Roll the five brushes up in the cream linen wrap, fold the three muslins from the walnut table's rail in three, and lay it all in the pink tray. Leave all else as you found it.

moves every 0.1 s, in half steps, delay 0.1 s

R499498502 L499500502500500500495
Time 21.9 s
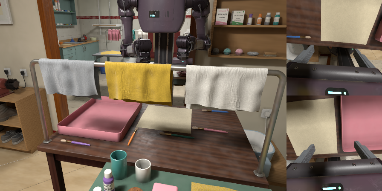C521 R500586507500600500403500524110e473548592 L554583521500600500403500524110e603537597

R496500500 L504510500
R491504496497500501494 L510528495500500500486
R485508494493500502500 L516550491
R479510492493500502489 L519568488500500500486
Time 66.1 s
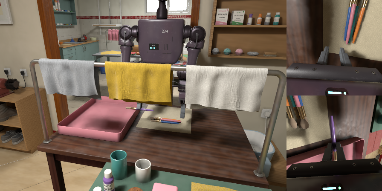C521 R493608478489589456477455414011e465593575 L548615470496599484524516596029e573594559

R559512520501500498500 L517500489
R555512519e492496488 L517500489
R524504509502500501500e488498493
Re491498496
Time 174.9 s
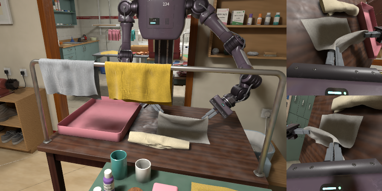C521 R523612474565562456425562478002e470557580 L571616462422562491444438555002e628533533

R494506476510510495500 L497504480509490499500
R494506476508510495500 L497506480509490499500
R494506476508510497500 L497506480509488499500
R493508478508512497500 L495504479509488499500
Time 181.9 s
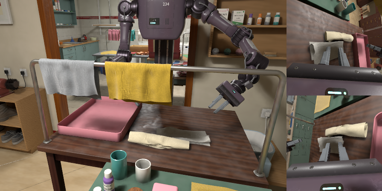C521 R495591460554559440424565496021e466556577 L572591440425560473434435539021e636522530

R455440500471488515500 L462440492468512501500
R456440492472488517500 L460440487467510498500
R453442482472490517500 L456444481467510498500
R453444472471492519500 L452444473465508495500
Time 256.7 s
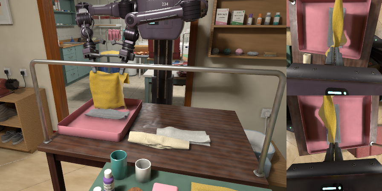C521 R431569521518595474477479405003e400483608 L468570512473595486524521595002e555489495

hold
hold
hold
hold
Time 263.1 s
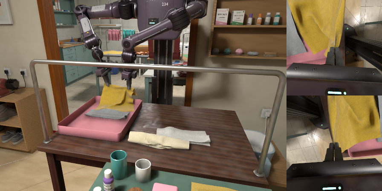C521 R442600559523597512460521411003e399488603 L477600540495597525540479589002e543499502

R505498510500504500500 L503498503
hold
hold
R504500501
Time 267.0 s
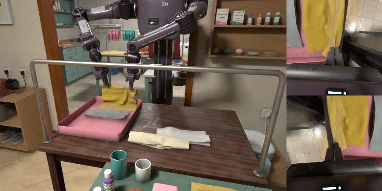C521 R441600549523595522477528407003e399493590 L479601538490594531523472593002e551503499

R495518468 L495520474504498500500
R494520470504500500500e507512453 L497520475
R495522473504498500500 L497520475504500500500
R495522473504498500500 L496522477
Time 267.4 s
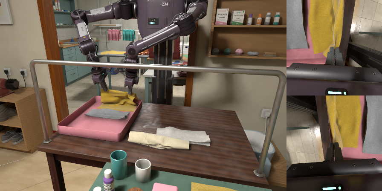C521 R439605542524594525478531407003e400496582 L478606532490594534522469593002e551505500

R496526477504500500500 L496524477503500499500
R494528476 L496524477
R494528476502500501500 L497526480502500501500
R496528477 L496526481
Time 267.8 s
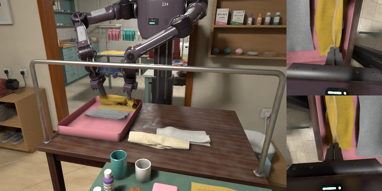C521 R438611536524593528478533408003e403500573 L476612526491593536522467592002e548507502

R498528478 L499526480
R497528480497500501500 L498526482497500501500
R497524484496500500500 L499522487496500500500
R498520489495500502500 L499518491493500502500
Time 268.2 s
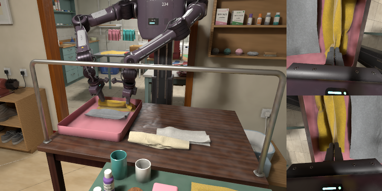C521 R437618531524593528478533408003e406504567 L475618522490593536522467592002e545511506

R500514494495500502500 L500512496
R501510498496500500500 L503508497496500500500
hold
L504500501
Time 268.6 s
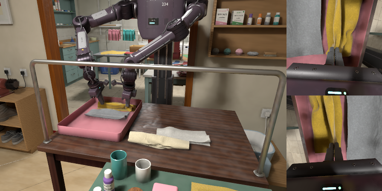C521 R436621529524594525478530407003e407506566 L475621521490594532522471593002e544512507

hold
hold
R502502501502500501500 L502502501503500499500
R503506499504500500500 L503506499506500500500
R502510501509500499500 L504508501509500499500
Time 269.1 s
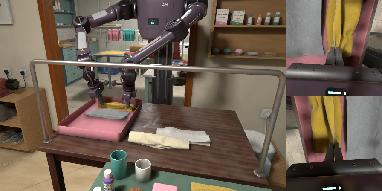C521 R436621529524594526478531407003e407506566 L475621520490594534522469593002e543512508

R502512501510500497500 L504510501510500497500
R503514503504500500500 L503514503503500499500
R504514506495500502500 L504516506496500500500
R505510510489500502500 L507512509489500502500
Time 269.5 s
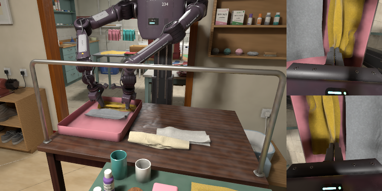C521 R436625529525592530478535409003e410509562 L475625520491592537522465591002e540515511

R503504510486500503500 L507504511486500503500
R503500510486500503500 L505500508486500503500
R503500510486500503500 L505500508486500503500
R503500508485500505500 L503498508485500505500
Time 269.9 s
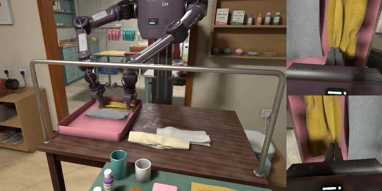C521 R437626531523595520478525406003e407508568 L475626522489595528522475594002e543515509

R503498508485500505500 L505498508486500503500
R505498510486500503500 L505500510486500503500
R503500510486500503500 L505500508486500503500
R503500510486500503500 L505500508486500503500e511510500
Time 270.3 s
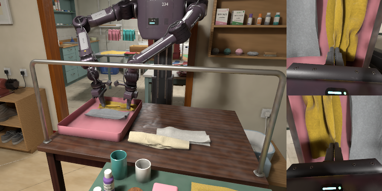C521 R437626533520598509477514404003e404506575 L476626524486598517523486596002e546515507

R503500510486500503500 L503500508486500503500e512514502
R503498508488500504500 L503500508488500504500
R502498505490500503500 L504498506490500503500
R502498505493500502500 L505498504493500502500
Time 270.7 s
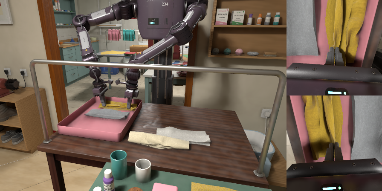C521 R437626534518598500477504403003e402504581 L476626525484598507523496597002e548516506

R503500503495500502500 L503500503494500500500
hold
hold
hold
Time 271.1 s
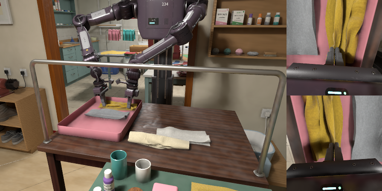C521 R438626534517599497477501403003e402504583 L476626526483599504523500597002e548516507

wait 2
R502500501 L502502501
R502504501 L501506503
R503504503
hold
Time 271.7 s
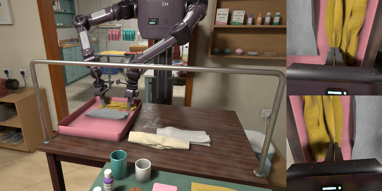C521 R438627534517599497477501403003e402504582 L476627526483599504523500597002e548517507

R502498501
R502500501498500499510 L504500501499500502510
R502500501498500499507 L503500499499500502507
hold
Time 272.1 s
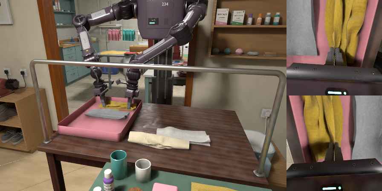C521 R438627534517598496477500403003e402504583 L476627526483598504523500597002e548517507

R502498501
hold
hold
R502498501500500500497 L503498503500500500497
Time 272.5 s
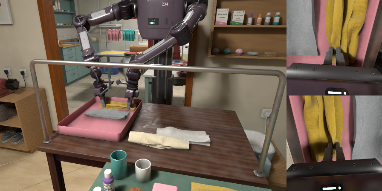C521 R438627534517598496477500403009e402504583 L476627525483598504523500597008e548517507

hold
R502498501500500500506 L502498501500500500506
hold
hold
hold
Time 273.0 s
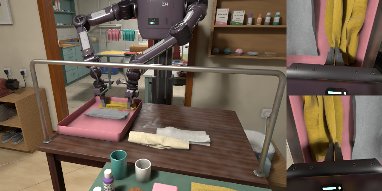C521 R437627534517598496477500403003e402504583 L476627526483598504523500597003e548517507

hold
hold
R504498501500500500506 L502500501500500500506
L502502501
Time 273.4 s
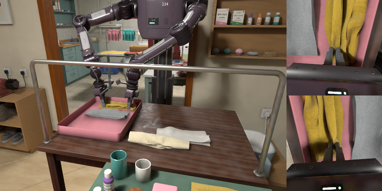C521 R437627534517598496477500403008e402504583 L476627525483598504523500597007e548517507

R502500501499500502505 L504500501500500500505
hold
R502500501500500500505 L502500501500500500505
hold
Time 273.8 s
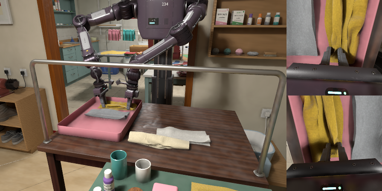C521 R438628534517599496477500403019e402504583 L476627525483598504523500597018e548517507

L502500501
hold
R502500501
L501500503
R504500501
hold
R502500501 L502500501
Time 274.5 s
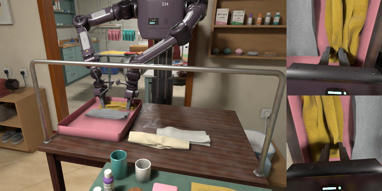C521 R438628534517598496477500403024e402504582 L476628525483598504523500597023e548517507

R502502501
hold
R502500501
hold
L502502501
hold
hold
L502500501
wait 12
L501502503
hold
L504500501
hold
hold
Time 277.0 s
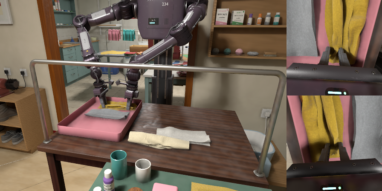C521 R438628534517598496477500403024e402504582 L476628525483598504523500597023e548517507

hold
L502502501
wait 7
L504500501
hold
L502502501
hold
hold
hold
hold
R502500501500500500505 L502500501500500500505
hold
hold
hold
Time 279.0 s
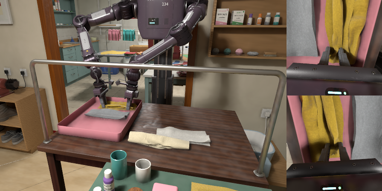C521 R438628534517598496477500403024e402504582 L476628525483599505523499597023e548517507

hold
hold
R501496503500500500505 L504500501499500502505
hold
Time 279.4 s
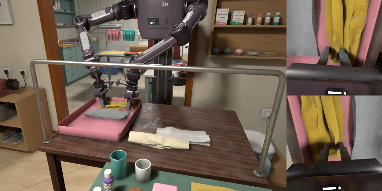C521 R438628534517598496477500403033e402504582 L476628525483598505523499597033e548517507

R502500501500500500505 L502502501500500500505
R503502499
hold
L502500501
R502500501500500500505 L502500501498500499505
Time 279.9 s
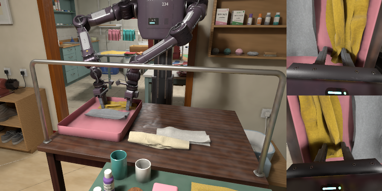C521 R438628534517598496477500403038e402504582 L476628525483598505523499597038e548517507

hold
R502500501
hold
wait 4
L502498501490500505500e508508501
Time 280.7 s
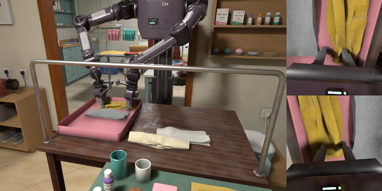C521 R438628534517598497477501403043e402505582 L476628525484599504523500597043e548517507

L501494498478502509500e513512501
L501492496471502508500
L500492494472500506497e505512504
L499494491474500505500e508520507
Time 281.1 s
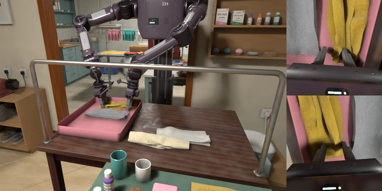C521 R438628534517598497477501403043e402504582 L476627525479597491524514596043e550518507

L499496491476500506495e510520508
L500496489478500507496
L501496492481500506495
L499496491483500504496
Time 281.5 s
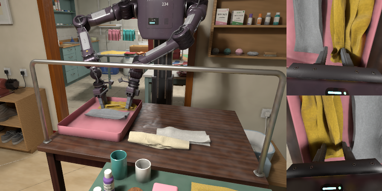C521 R438628534517598497477501403043e402505582 L475626523475594475523531592036e551522508

L498498493486500503495e500510506
L500500496
R502500501 L501500496
hold
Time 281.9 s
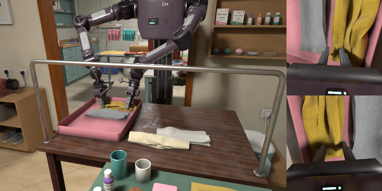C521 R438628534517598497477501403043e402505582 L475626521473590466522540589028e551523509

hold
hold
R502494501499500502497 L504494501503500499500
R501486503 L503488503507500498503
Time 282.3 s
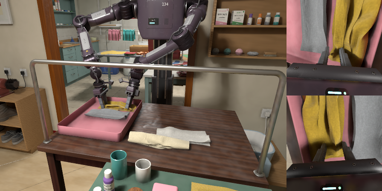C521 R438628534517598497477501403043e402505582 L475625521473590466522540589028e551523509

R501476503498502499500 L504482506513500499500
R503470503 L505478508519500496505
R503472510499502502500 L507478511519500494500
R504478519499502502495 L507480515519500494507
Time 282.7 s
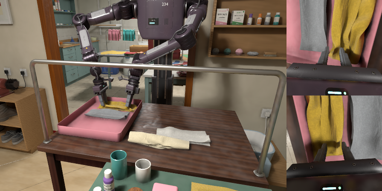C521 R438623534517598495476500403040e401502585 L475622522476594476523529593033e554522507

R506488528 L508490524521500495500
R509496533500500500495 L510500530521500495504
R510504531 L511504532521500495500
R507510526 L510504530521500495500
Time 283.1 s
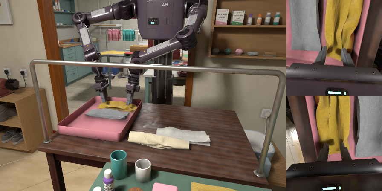C521 R439621540516599495475499403030e400500589 L477620527480598492524513596039e556522506

R507516520 L508512524517500496500
R506518513 L506520517511500498500
R503514508 L504520512507500498500
R502510505 L503518508504500500500
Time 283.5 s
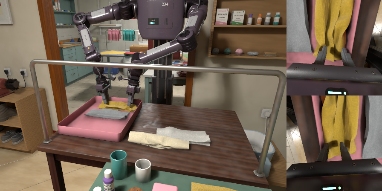C521 R439624544516599495475499403030e400500590 L478624531482598503524501597039e556525508

L502510505
hold
hold
hold
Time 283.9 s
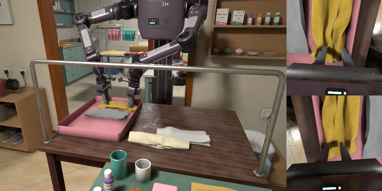C521 R439624544516599496475500403030e400501590 L478626532482598504524500597039e556526509

hold
hold
L500498500
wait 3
R501490498498500499503 L500500500498500499500
R497470492498500499506 L501502498
R494454487 L503504499497500501497
